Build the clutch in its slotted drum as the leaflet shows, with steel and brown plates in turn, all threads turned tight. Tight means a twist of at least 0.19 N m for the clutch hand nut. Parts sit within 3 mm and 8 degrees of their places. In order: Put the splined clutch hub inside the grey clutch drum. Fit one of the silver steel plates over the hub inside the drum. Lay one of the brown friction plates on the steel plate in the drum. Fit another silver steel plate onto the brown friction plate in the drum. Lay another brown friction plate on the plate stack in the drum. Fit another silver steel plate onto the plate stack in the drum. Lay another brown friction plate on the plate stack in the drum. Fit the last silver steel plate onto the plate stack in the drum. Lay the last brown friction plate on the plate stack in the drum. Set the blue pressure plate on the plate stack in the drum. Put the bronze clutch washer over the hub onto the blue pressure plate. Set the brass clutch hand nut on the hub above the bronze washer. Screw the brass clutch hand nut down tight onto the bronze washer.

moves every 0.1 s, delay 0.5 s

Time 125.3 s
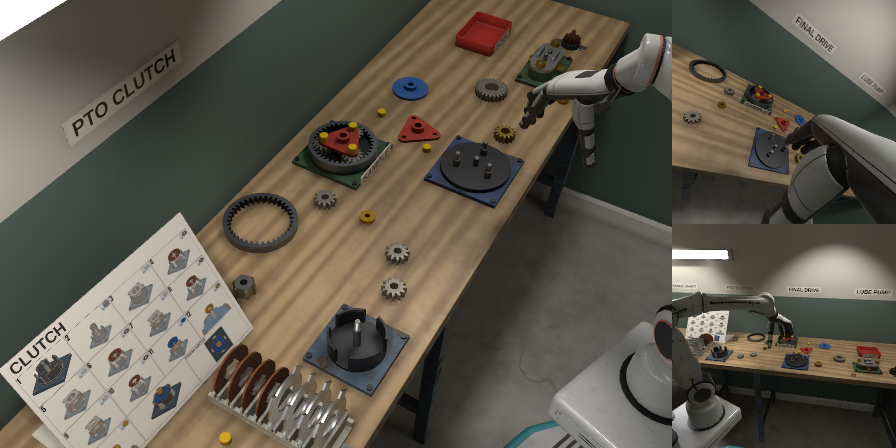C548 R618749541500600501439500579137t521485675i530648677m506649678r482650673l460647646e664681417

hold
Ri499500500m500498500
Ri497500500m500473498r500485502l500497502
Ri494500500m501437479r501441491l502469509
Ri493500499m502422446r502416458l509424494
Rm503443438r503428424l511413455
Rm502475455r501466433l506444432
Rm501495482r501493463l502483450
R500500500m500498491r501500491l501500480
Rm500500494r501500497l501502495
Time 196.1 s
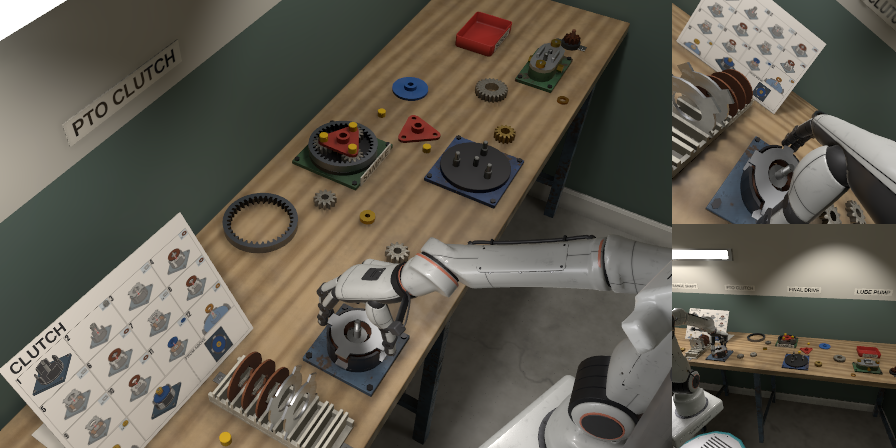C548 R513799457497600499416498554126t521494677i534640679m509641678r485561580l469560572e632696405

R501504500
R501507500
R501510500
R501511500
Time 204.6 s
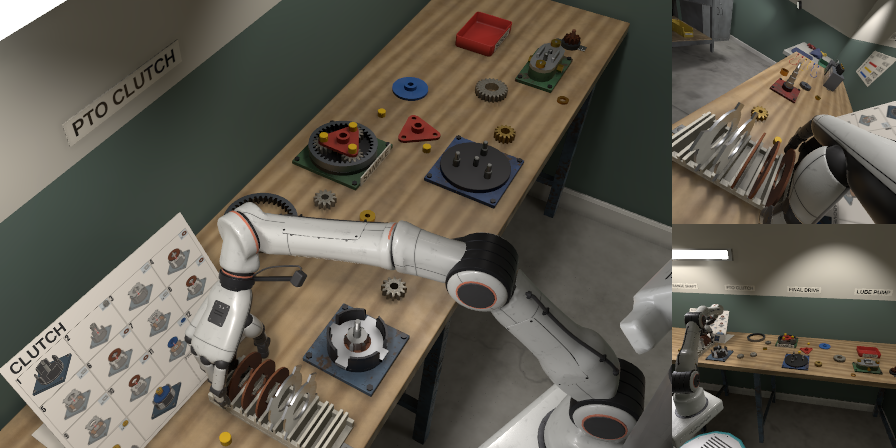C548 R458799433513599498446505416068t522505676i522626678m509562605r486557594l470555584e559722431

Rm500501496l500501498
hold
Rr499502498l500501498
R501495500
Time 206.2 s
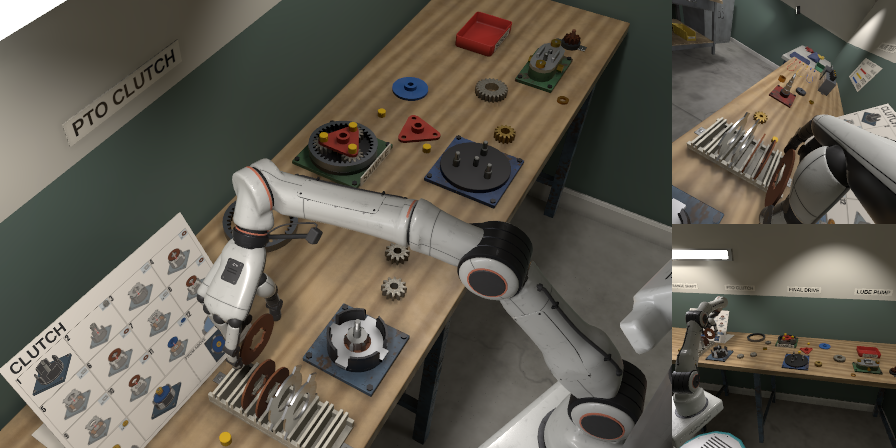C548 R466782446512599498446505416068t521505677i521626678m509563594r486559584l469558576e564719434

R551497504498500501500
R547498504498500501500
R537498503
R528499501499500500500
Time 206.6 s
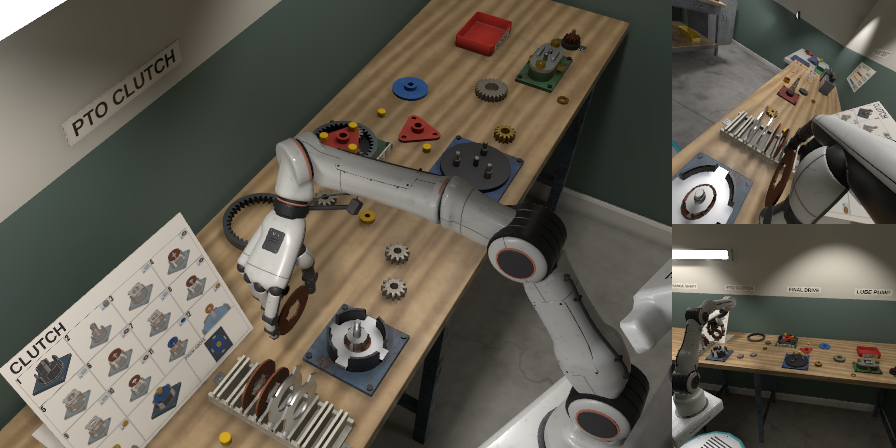C548 R483779458510599497446502416068t521505677i521625678m509563594r486559584l469558576e576711437

R518499497
R513499495
R510499494
R510500495
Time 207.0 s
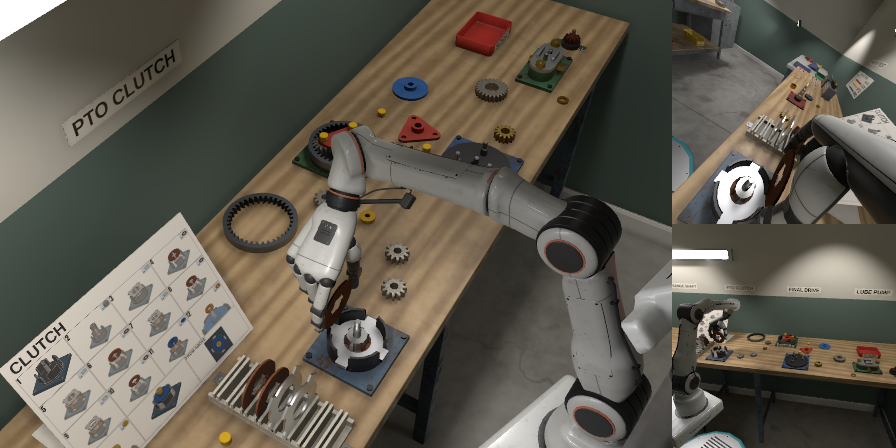C548 R504778459506600495446499416068t521505677i521625678m509563594r486559584l469558576e592702431

R509501495
R509502495
R509502495
R508503495
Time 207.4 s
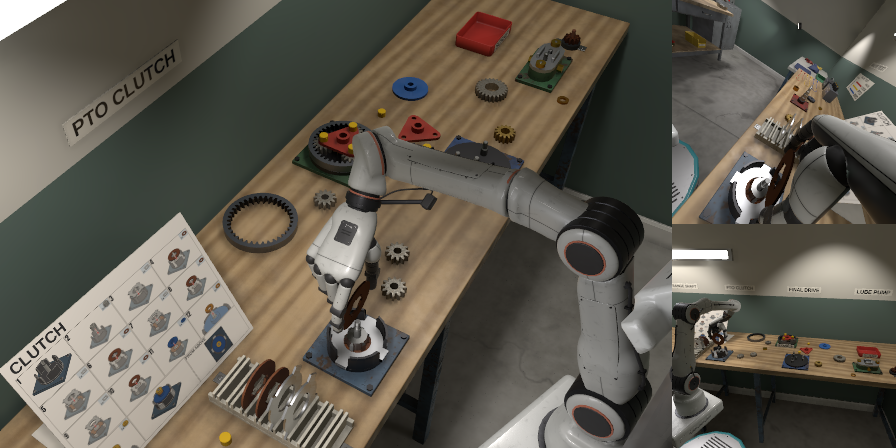C548 R511778458505600494446498416068t521505677i521625678m509563594r486559584l469558576e599700428

R508504496
R508505496
R507505496
R506506496
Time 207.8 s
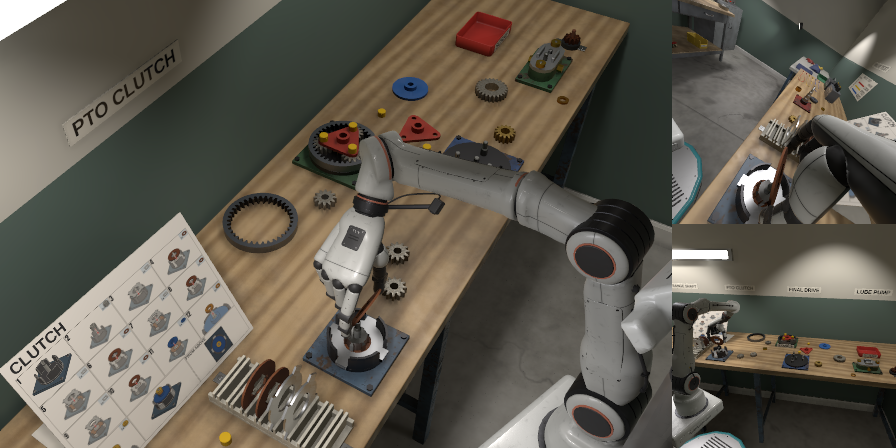C548 R514779456506600494446498416068t521505677i521625678m509563594r486559584l469558576e601698426

R506506497
R505507498
R504508498
R504508498
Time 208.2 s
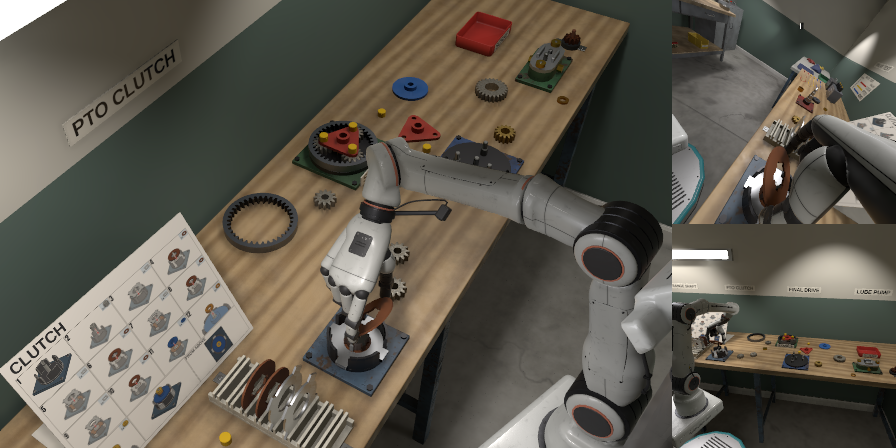C548 R517781454506600494446498416068t521505677i521625678m509563594r486559584l469558576e604698424

R503508499
R502506500
R502502500501500502500
R501498500503500504500
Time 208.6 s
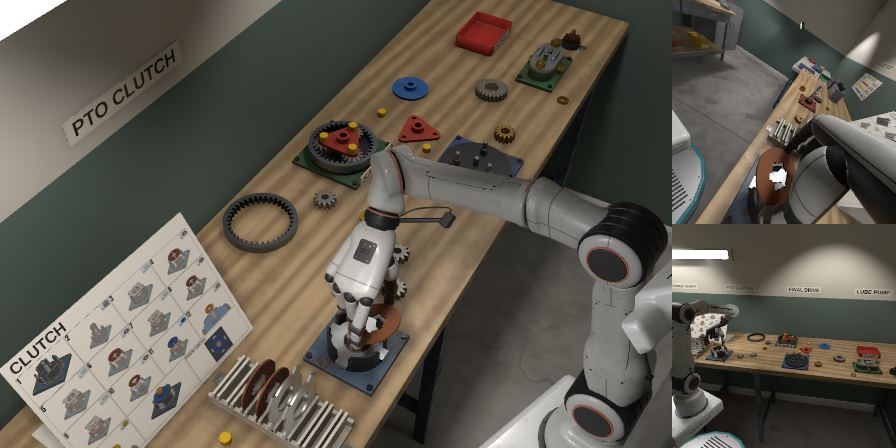C548 R519785453506600494446498416068t521505677i521625678m509563594r486559584l469558576e605697423

R500494500504500506500
R497493502504500506500
R490495507502500504500
R485499510
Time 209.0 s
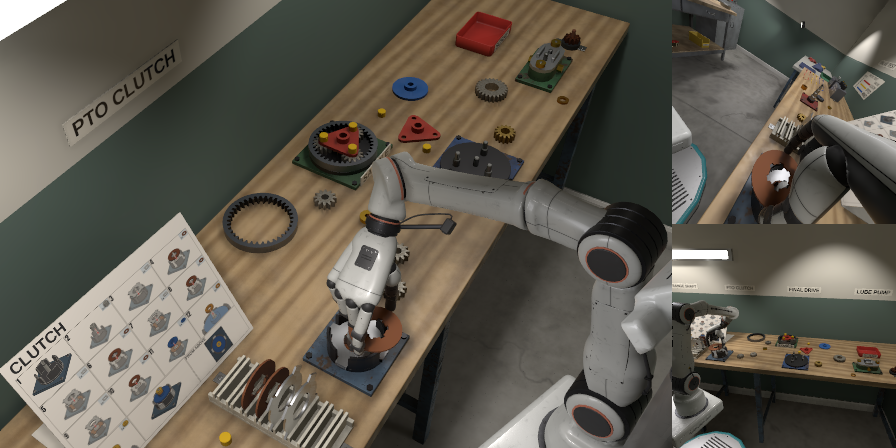C548 R520788452506600494446498416068t521505677i521625678m509563594r486559584l469558576e605697423

R485506510
R489513507
R495520504
R500522500
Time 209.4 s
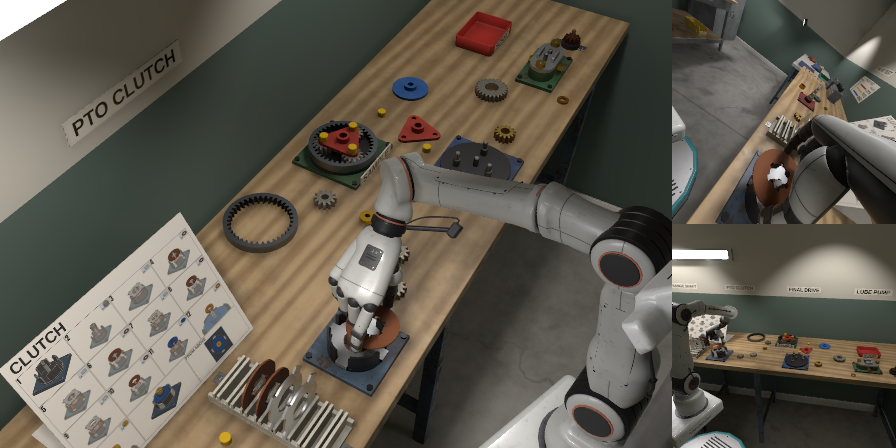C548 R518786453498600500446499416068t521505677i521625678m509563594r486559584l469558576e608696420

R502518499
R501512500
R501505500
R501501500
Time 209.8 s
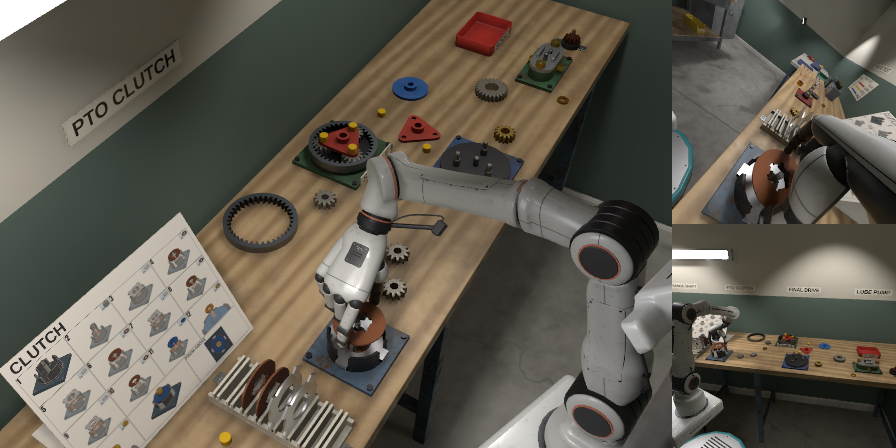C548 R512790457498600499446498416068t521505677i521625678m509563594r486559584l469558576e603698425

hold
hold
hold
R501500500
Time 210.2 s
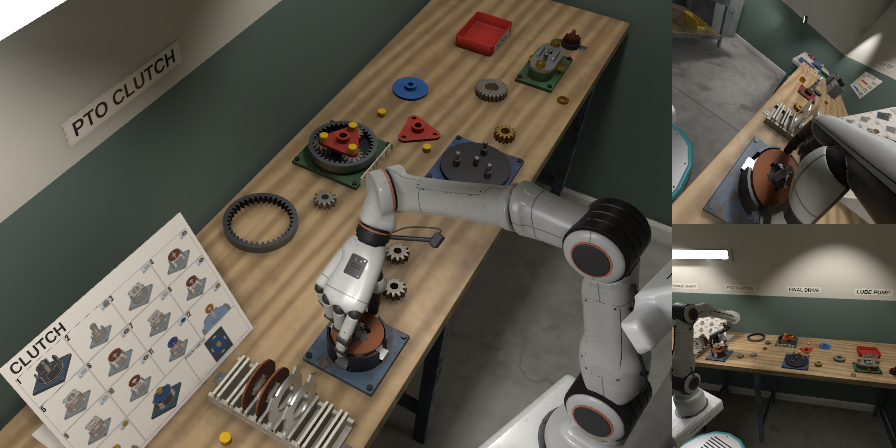C548 R512798457498600499446498416068t521505677i521625678m509563594r486559584l469558576e600699427

R501501500500501500500
R501502500499501500500
R500501499499501500500
R500501499
hold
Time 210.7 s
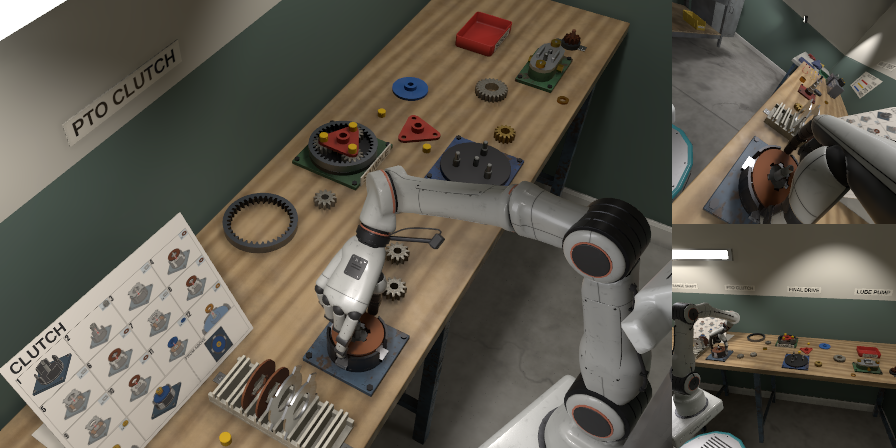C548 R512798457498600499446498416068t521505677i521625678m509563594r486559584l469558576e600699427

R500500500
R500501500
R501501500
R502502500
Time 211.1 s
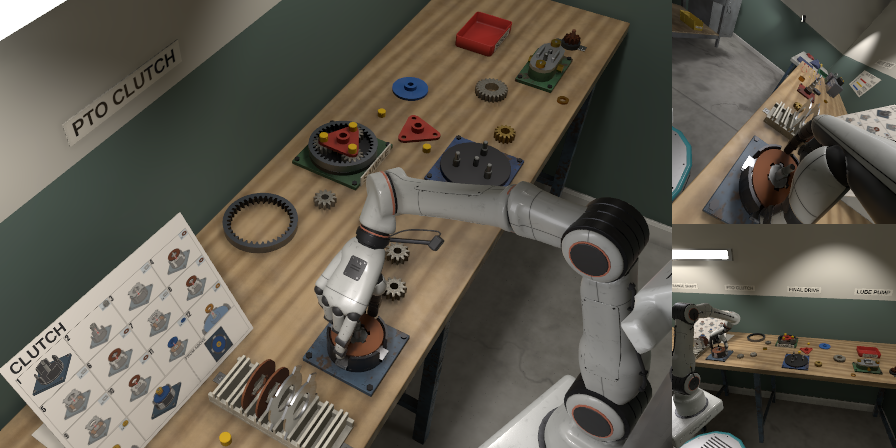C548 R512799457498600498445498416068t521505677i521625678m509563594r486559584l469558576e600699427

R502503500
R501504500
R501503500
R501503500
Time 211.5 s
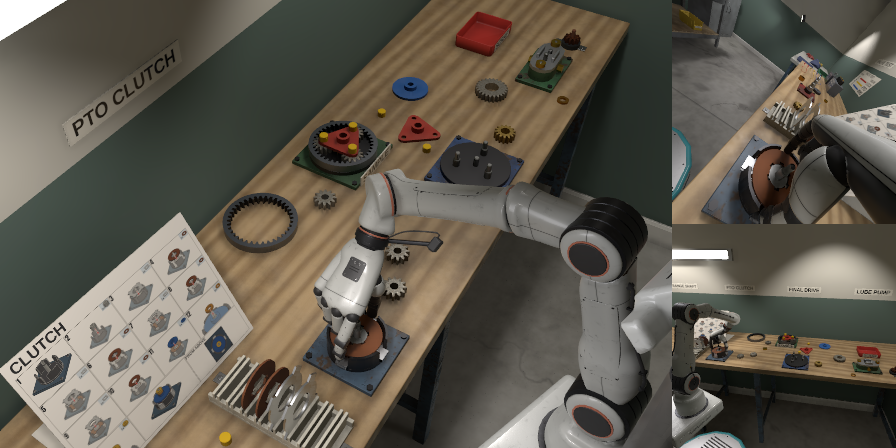C548 R511800457498600498445498416068t521505677i521625678m509563594r486559584l469558576e600699427

hold
hold
hold
Rt499503500i500498500
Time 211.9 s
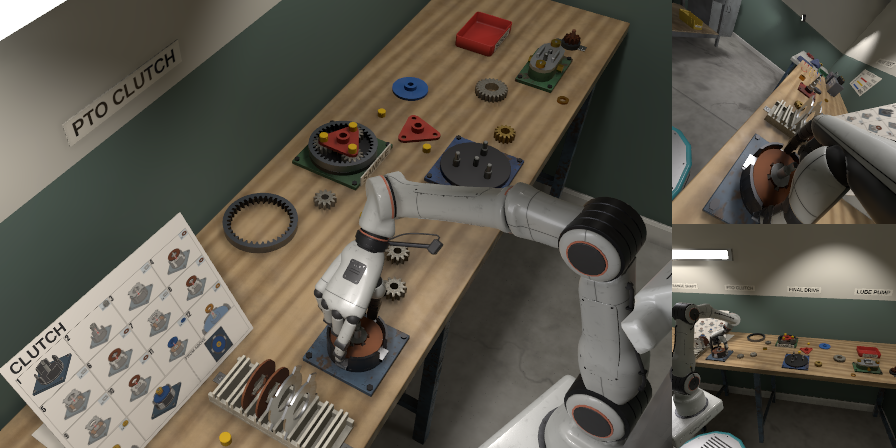C548 R512802457498600498445498417068t522505677i521625678m509563594r486559584l469558576e599699428

Rt501500500i501500500
Rt500499500i500501500
Rt500498500i500502500
R502500499t500497500i500503500
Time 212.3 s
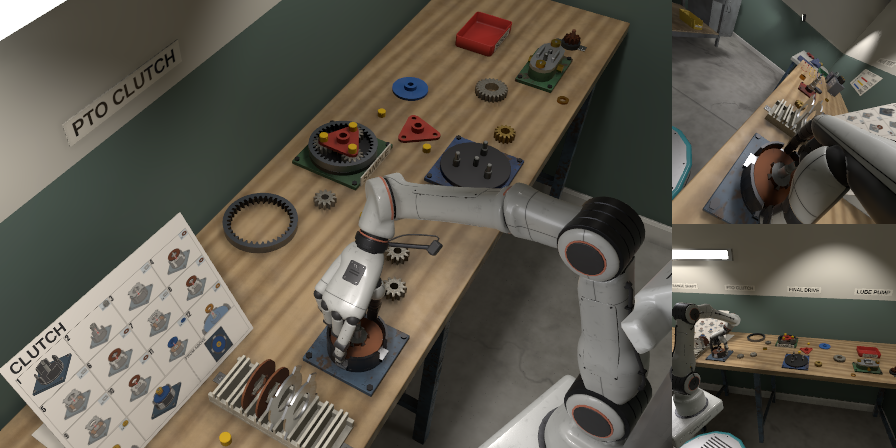C548 R512803457498600498445498416068t522505677i521625678m509563594r486559584l469558576e599699428

Rt500496500i500503500
Rt500494500i500506500m500500503r500500503l500499502
Rm500501506r500501504l501498506
Rt500496500m500502508r500500505
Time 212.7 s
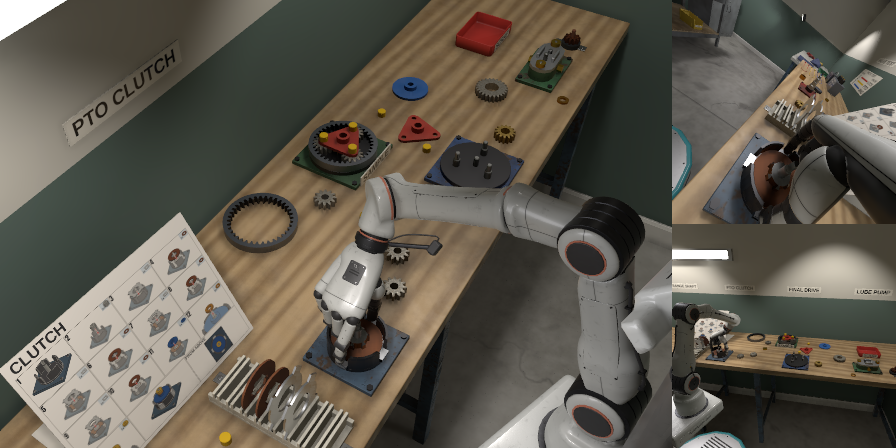C548 R512803457498600499445498416069t522504677i522626678m509563594r486559584l469558576e599699428

Rm500502509l501499506
Rt500501500m500500508r500500503l500500503
R501499500m500499507r500500503l500500503
Rt500503500m500498506r500499502
Rm500498505r500499502
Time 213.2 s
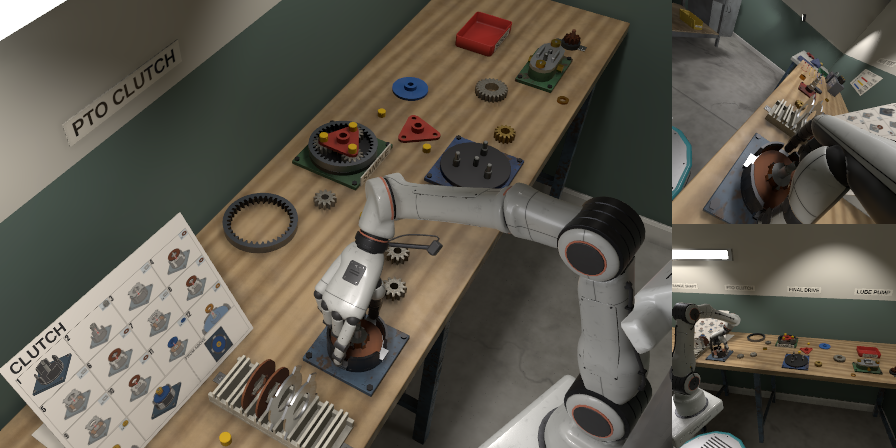C548 R512803457498600498445498416079t522498677i522633678m509563596r486559587l469557578e599699428

Rm500498501r500499501
Rr500499501
Rt499501500m500498499r500499501
Rm500499498
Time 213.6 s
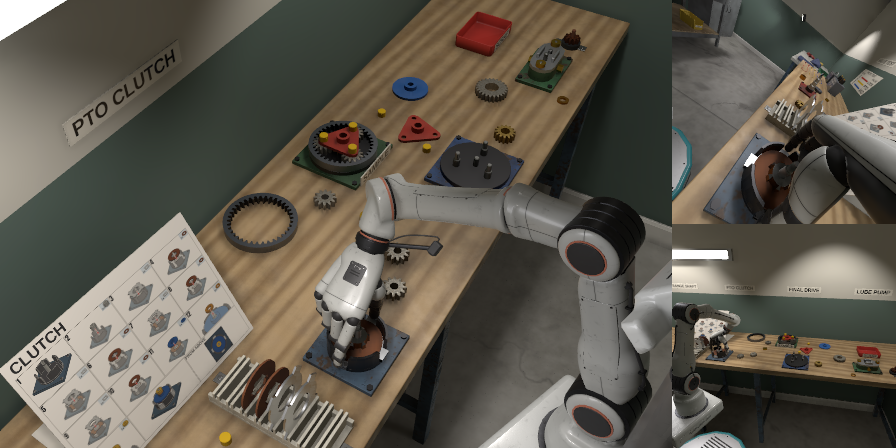C548 R512803457498600499445498416081t522497677i522633678m509564607r486559591l469556584e599699428

R501498500t499499500i499502500
R501489500i500502500m501500498
R501479500499502500500m501500498
R501472501498510499500m500501497
R499472502497518497500t501500500
R498475503495526496500
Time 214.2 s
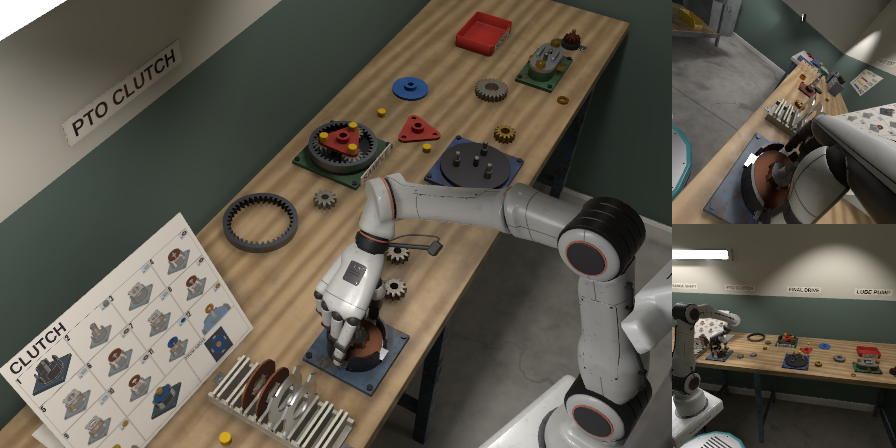C548 R512803457498600499445498416077t521499676i522633678m509560610r486557594l469556585e599699428

R498480504494532496500
R498482503494534496500
R497483501495534496500
R496484498496534497500
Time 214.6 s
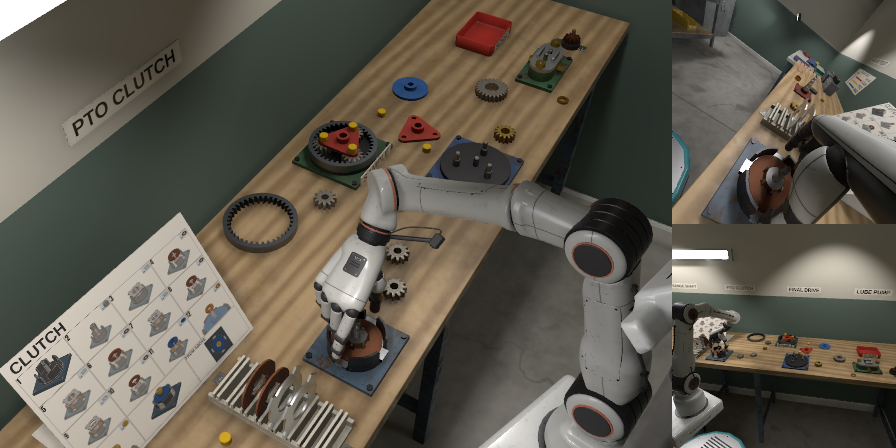C548 R512795457499600497440497420080t521497676i522635678m509561607r486557594l469556585e602698426

R495486495498534499500
R495488493499531500500
R495491492500527500500
R495493491501525500500
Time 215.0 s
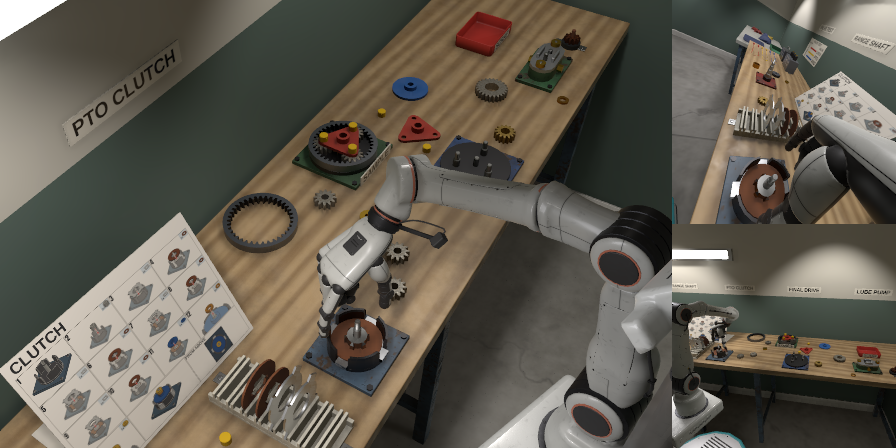C548 R510786458502599488411497455080t522497676i522635678m509561605r486557594l469556585e610696420

R495494491501522501500
R496495491501520501500
R497495491500519501500
R497495491500519502500
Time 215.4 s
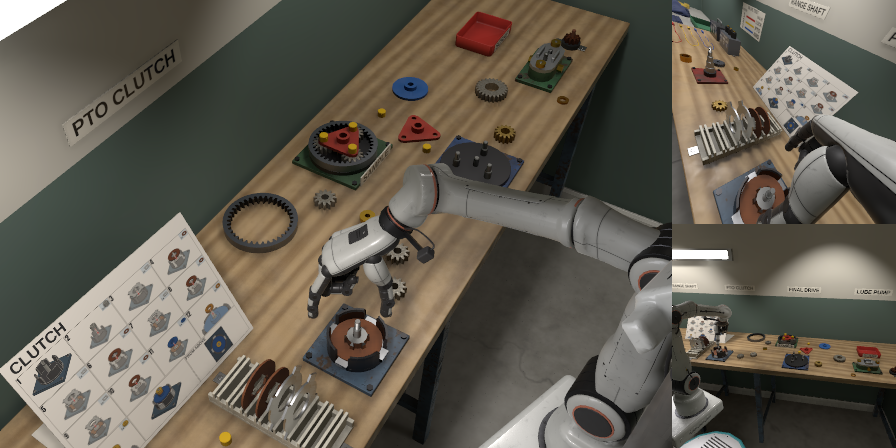C548 R508780456498598482400499504080t522497676i522635678m509561605r486557594l469556585e621695410

R498496490499519503500
R497497489499519503500
R498497489499518502500
R498497487498518503500
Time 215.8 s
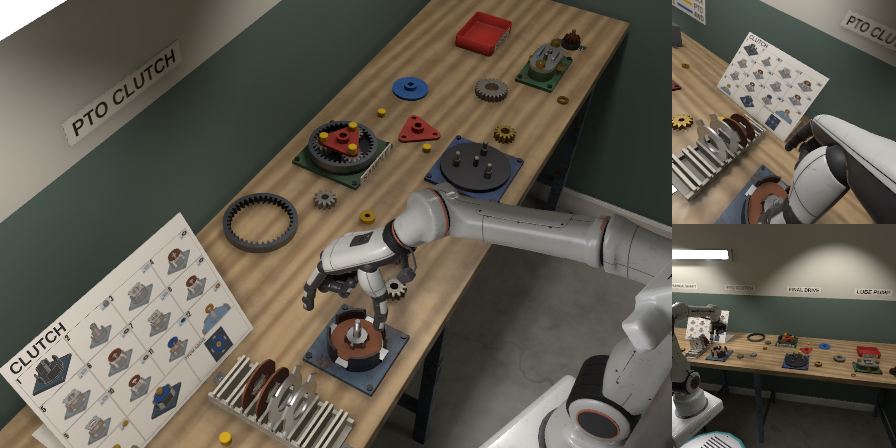C548 R505778453492598483407498538080t522497676i522635678m509561605r486557594l469556585e630696405

R498498486497519504500
R498498486497519505500
R498498485497519505500
R498498483497522506500
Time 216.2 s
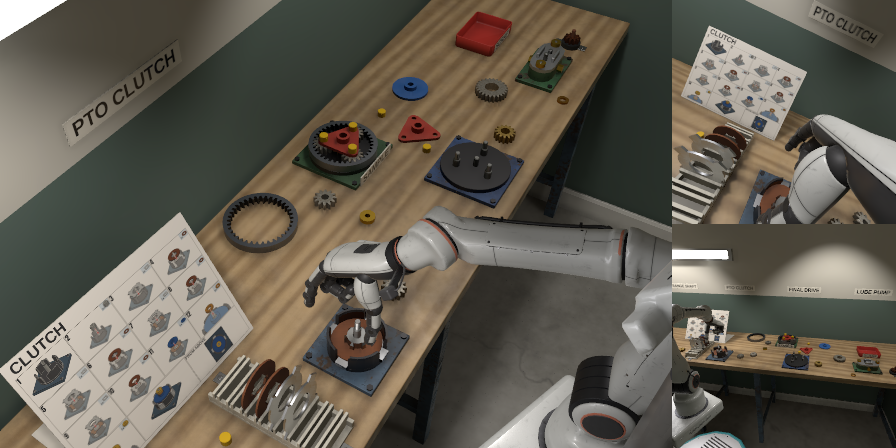C548 R503776449483597485422496562080t522497676i522635678m509561605r486557594l469556585e637697404

R498499481497524506500
R498501478497524507500
R498503474498525509500
R498505471500527511500
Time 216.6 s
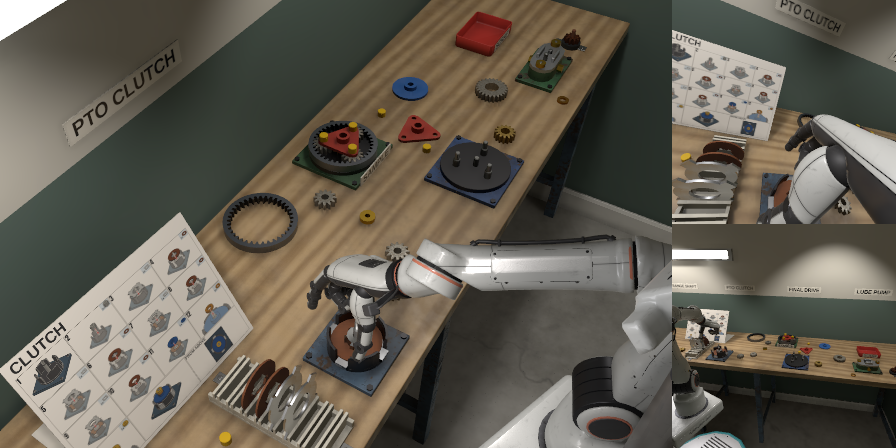C548 R501775443473596488442495582080t522497676i522635678m509561605r486557594l469556585e640698407

R498508466502529513500
R498512462504529514500
R498515461506527515500
R498516464507525514500
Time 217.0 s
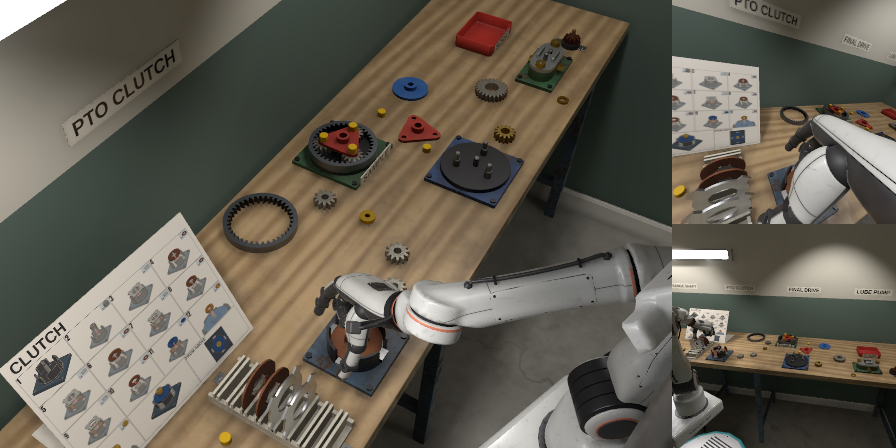C548 R500774435460592495474494596080t522497676i522635678m509561605r486557594l469556585e638697412

R499514470506520512500
R500512477505516509500
R501508487503510505500
R500505495501504502500
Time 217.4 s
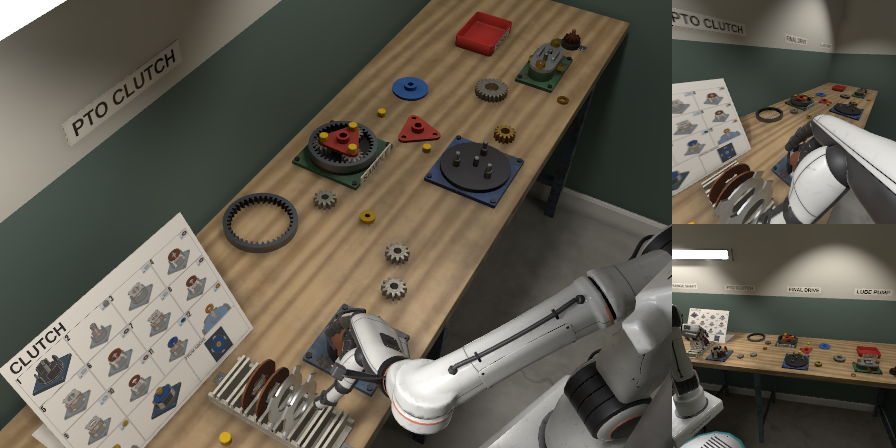C548 R498776421445582519518490598080t522497676i522635678m509561605r486557594l469556585e621695411

hold
hold
hold
hold
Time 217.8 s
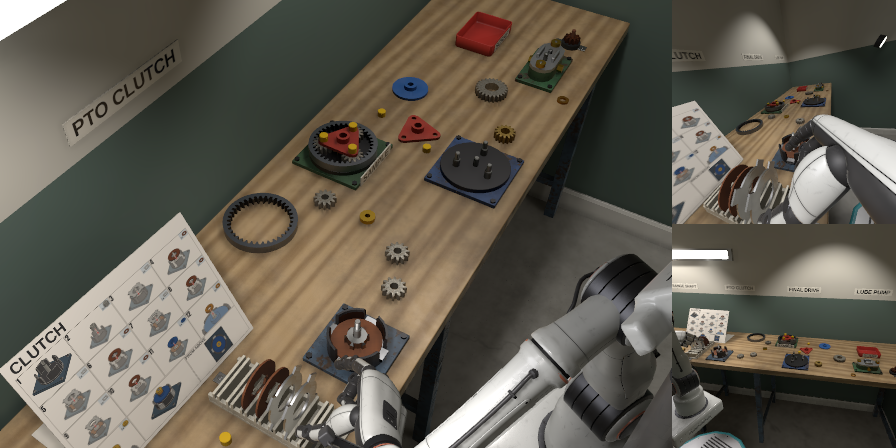C548 R496780409441567545550487586080t522497676i522635678m509561605r486557594l469556585e599699398

hold
R501500502
hold
hold
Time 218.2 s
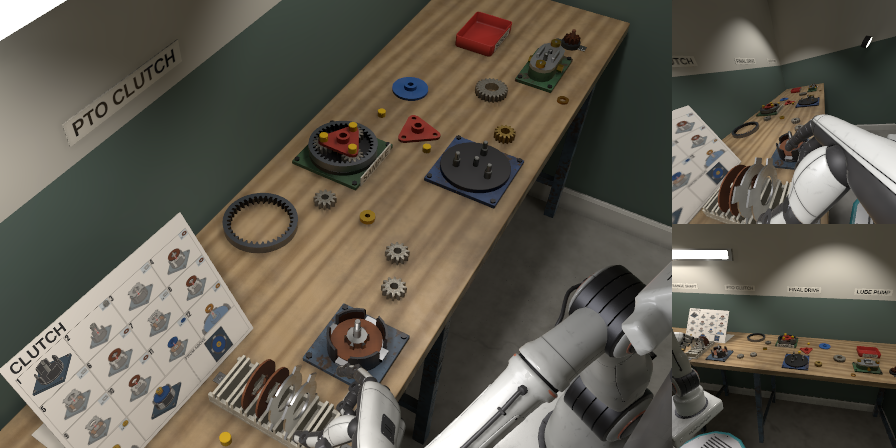C548 R496781408441565548553487584080t522497676i522635678m509561605r486557594l469556585e596700396

hold
R494510505
R486519510
R482525512
R482525512499500499500
R486520510
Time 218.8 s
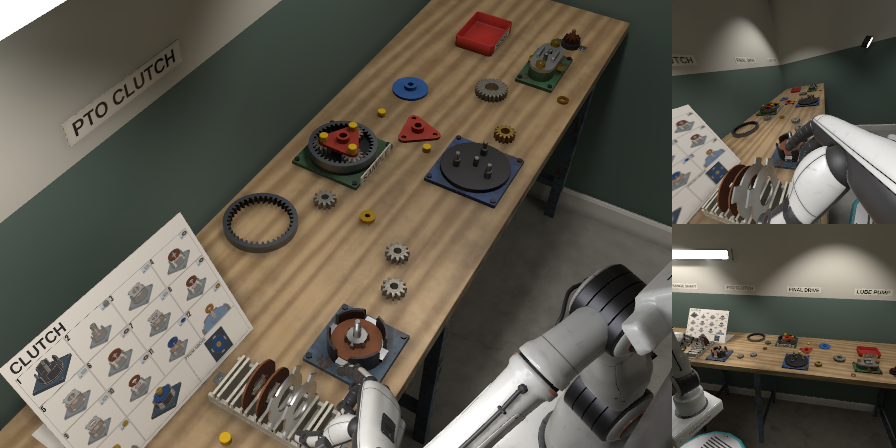C548 R496782408441566547553487584080t522497676i522635678m509561605r486557594l469556585e596700396

R491512507
R496506504
hold
hold
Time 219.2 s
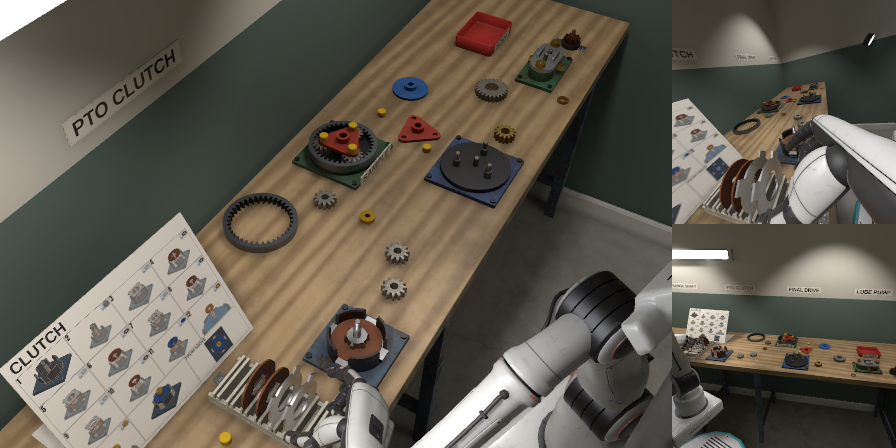C548 R491789411442566548553486584080t522497676i522635678m509561605r486557594l469556585e591702394

hold
hold
hold
hold
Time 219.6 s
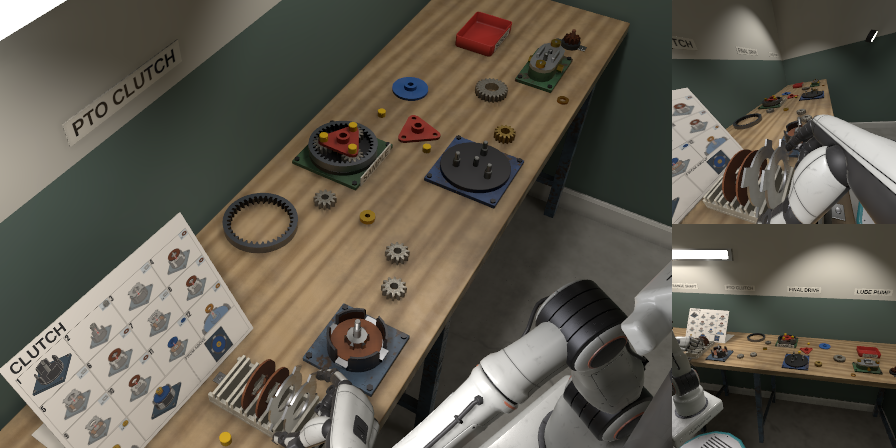C548 R486796415442567547553487584080t522497676i522635678m509561605r486557594l469556585e585704393

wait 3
R501498500t500506500i500496500
hold
Rt500506500i500496500
Rt500505500i500496500
Rt500505500i500496500
Rt500505500i500496500
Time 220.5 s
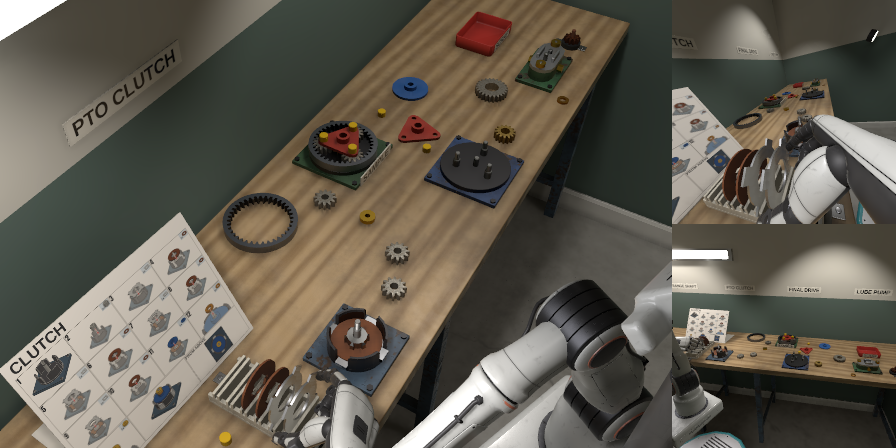C548 R486796415442567547553487584080t522498676i522635678m509561605r486557594l469556585e585704393

Rt499500500i500496500
R501499501t500502500i499500500
Rt500506500i500496500m500500498r500500499l501500499
Rt500511501i500493501m500499495r500500496l501501496
Ri501492501
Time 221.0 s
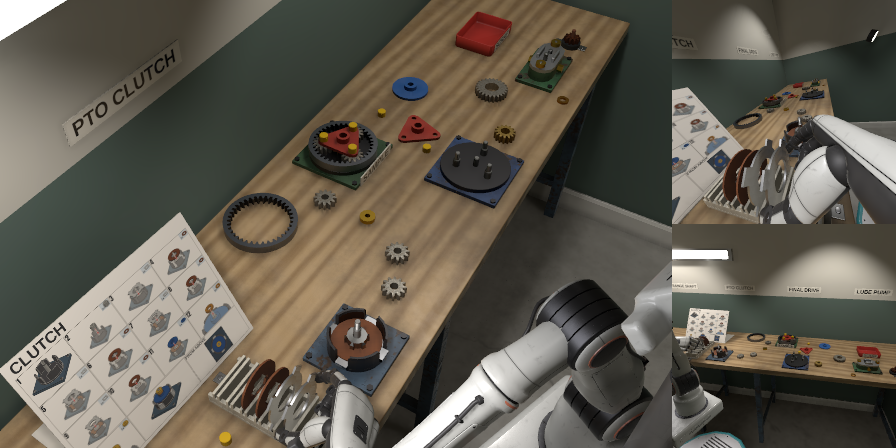C548 R486795414442567547553487584069t522505676i522629678m509561605r486557594l469556585e585704393

R501498501t500511500i500491500m500500495r500500496l501501496
R501491501m500500495r500500496l501501496
R502481502r500500496
R507471507498500499500m500500496r500501496l500501497
R514468514495501498500i501491501m500500496r500501496l500501497
R525475525492501496500
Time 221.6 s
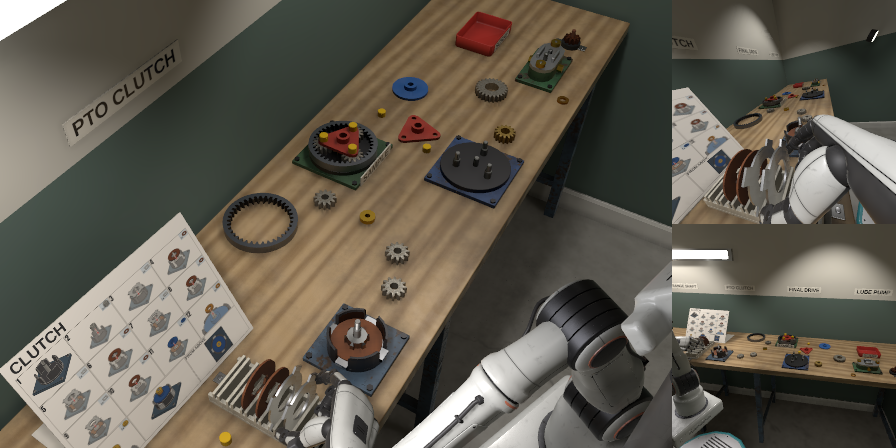C548 R486795414442567547553487584066t522507677i521627679m509561601r486557590l470556582e585704393

R533486535489502493500m500501496r500501496l500501497
R535491542486502489500
R531493543485502485500m500501497r499501497l500501497
R520495541484501480500m500502498r499502498
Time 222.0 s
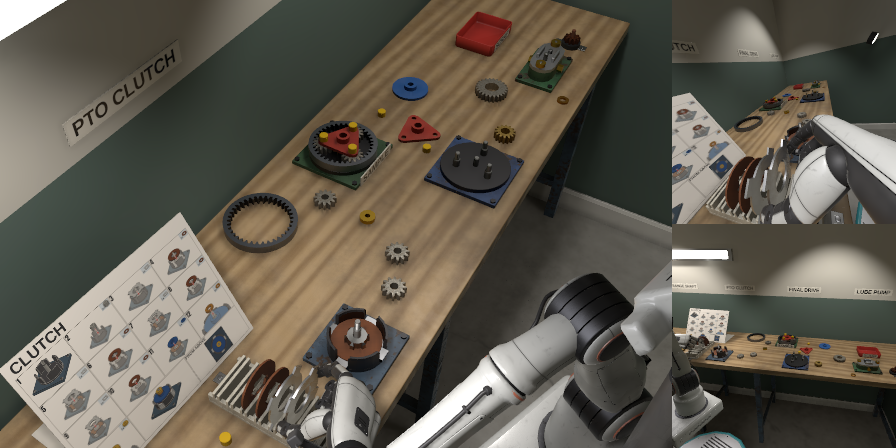C548 R487788416443568546553487584065t521507676i521627678m509561596r486557586l470557578e590702396

R509498537484501475500
R503501536484501473500
R501503534484501473500
R501503532485500475500
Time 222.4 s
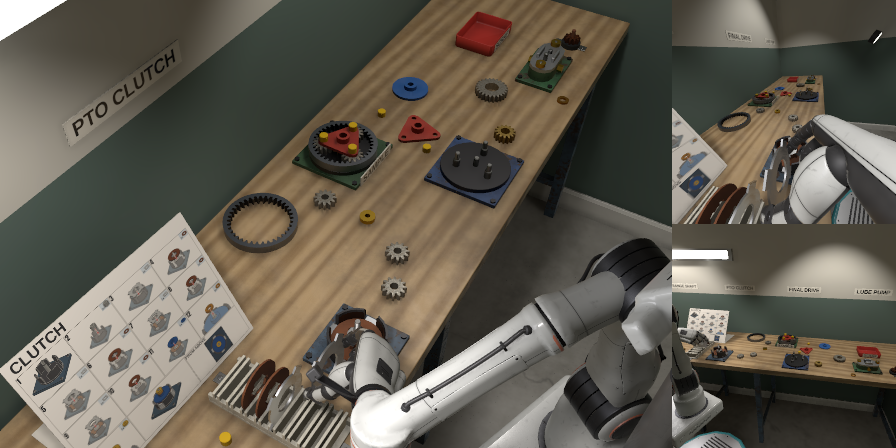C548 R500782429451580535554496584066t521508676i521627678m509562591r486559581l469559574e608696406

R501504529487500478500
R504507523492500486500
R506509516497500493500
R506506509
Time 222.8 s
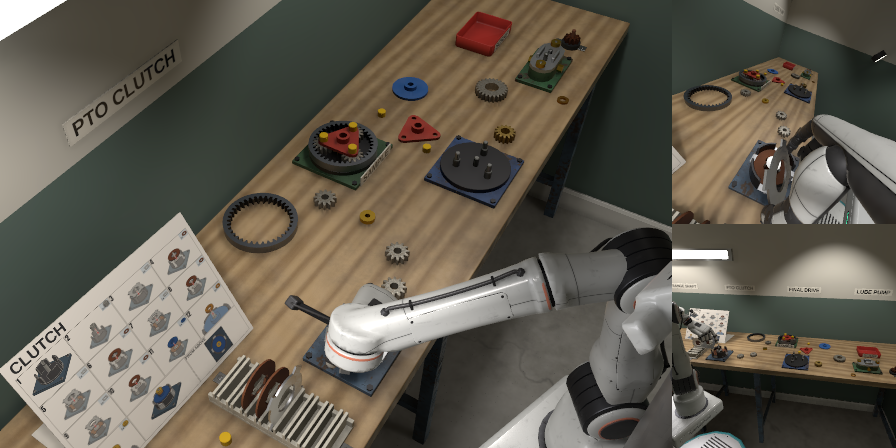C548 R508782444482598512553499585067t521508676i521627678m509564589r486560580l469559572e606696410

R503501504
hold
hold
hold
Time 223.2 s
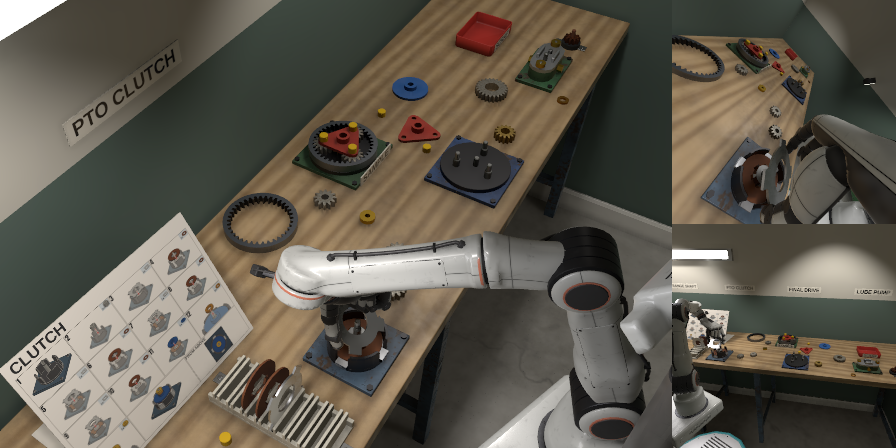C548 R511784455513599492554500584067t521508676i521627678m509564589r486560580l469559572e589701415

hold
hold
R502499499
hold
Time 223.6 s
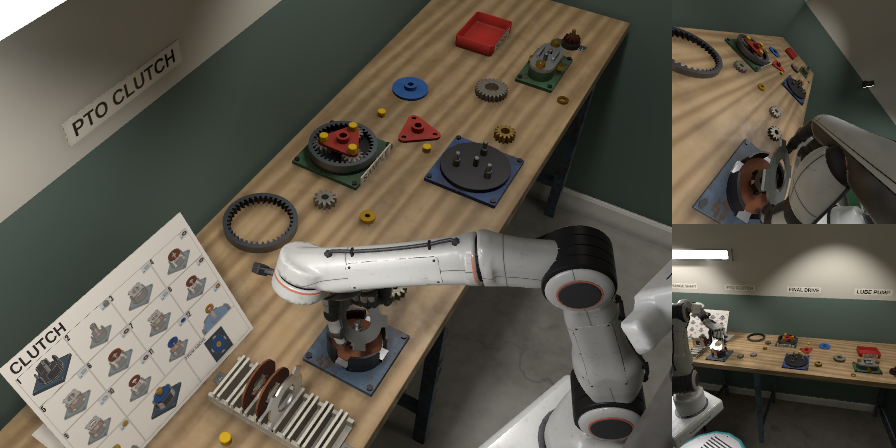C548 R512786458515598492554499584067t521508676i521627678m509564589r486560580l469559572e588701416

hold
hold
R503507498
R505516497
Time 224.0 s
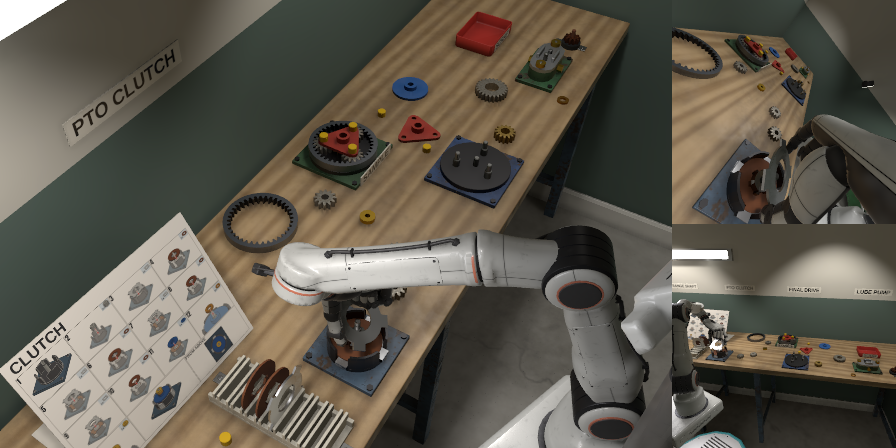C548 R512786458515599492554499584067t521508676i521627678m509564589r486560580l469559572e588701416

R502520499
R498518502
R498516502
R500512501499500500500
